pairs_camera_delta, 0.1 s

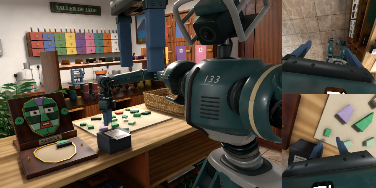R -171 145 1168, 5 98 19, 20 -20 96, 45. L -4 -50 338, 5 98 19, -36 -16 92, 110. Base. Camera 438, -5 -98 -19

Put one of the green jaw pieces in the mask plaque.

R: position x=+42 y=-4 z=+31 rotation rx=-0.9 ry=-9.2 rz=-2.1 | L: position x=+0 y=+0 z=+0 | base forward=+0 left=+0 turn_left=+0.0
